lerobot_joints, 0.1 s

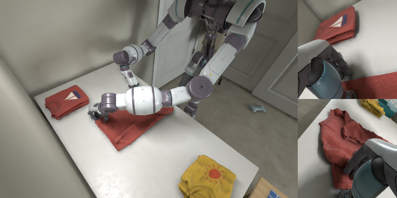R joints 32 29 -17 110 63 -89 -50, 560 -153 22, 0 -1 -100, 15 99 -2, 38, tips 21 28 153, 30 87 154, 6 87 154. L joints 80 11 -66 52 78 -55 -38, 863 -85 21, 0 1 -100, -39 92 1, 38, tips 21 -29 153, 30 -87 154, 6 -87 155. Torso joints 509. Base. Camera 1062 527 841, -48 -49 -73, -75 66 5
{"right_j1.pos": 31.9, "right_j2.pos": 28.9, "right_j3.pos": -17.1, "right_j4.pos": 109.7, "right_j5.pos": 62.8, "right_j6.pos": -88.9, "right_j7.pos": -50.2, "right_grip.pos": 32, "right_thumb_x.pos": 21.1, "right_thumb_y.pos": 28.5, "right_thumb_z.pos": 153.2, "right_index_x.pos": 30.0, "right_index_y.pos": 87.3, "right_index_z.pos": 154.4, "right_middle_x.pos": 5.7, "right_middle_y.pos": 87.1, "right_middle_z.pos": 154.1, "left_j1.pos": 79.6, "left_j2.pos": 10.6, "left_j3.pos": -66.3, "left_j4.pos": 52.2, "left_j5.pos": 78.1, "left_j6.pos": -54.7, "left_j7.pos": -37.6, "left_grip.pos": 32, "left_thumb_x.pos": 21.1, "left_thumb_y.pos": -28.9, "left_thumb_z.pos": 152.9, "left_index_x.pos": 29.5, "left_index_y.pos": -86.9, "left_index_z.pos": 154.4, "left_middle_x.pos": 5.6, "left_middle_y.pos": -87.2, "left_middle_z.pos": 154.8, "t1.pos": 509.5, "forward.pos": 0.0, "left.pos": 0.0, "turn_left.pos": 0.0}

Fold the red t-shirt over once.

{"right_j1.pos": 32.0, "right_j2.pos": 28.9, "right_j3.pos": -17.3, "right_j4.pos": 109.6, "right_j5.pos": 62.6, "right_j6.pos": -89.0, "right_j7.pos": -50.2, "right_grip.pos": 26, "right_thumb_x.pos": 21.1, "right_thumb_y.pos": 33.0, "right_thumb_z.pos": 153.2, "right_index_x.pos": 30.1, "right_index_y.pos": 83.8, "right_index_z.pos": 154.3, "right_middle_x.pos": 5.7, "right_middle_y.pos": 83.6, "right_middle_z.pos": 154.1, "left_j1.pos": 79.5, "left_j2.pos": 10.7, "left_j3.pos": -66.2, "left_j4.pos": 52.2, "left_j5.pos": 78.2, "left_j6.pos": -54.7, "left_j7.pos": -37.7, "left_grip.pos": 26, "left_thumb_x.pos": 21.1, "left_thumb_y.pos": -32.9, "left_thumb_z.pos": 152.9, "left_index_x.pos": 29.5, "left_index_y.pos": -83.4, "left_index_z.pos": 154.4, "left_middle_x.pos": 5.6, "left_middle_y.pos": -82.2, "left_middle_z.pos": 153.8, "t1.pos": 509.0, "forward.pos": -0.1, "left.pos": 0.1, "turn_left.pos": 0.0}
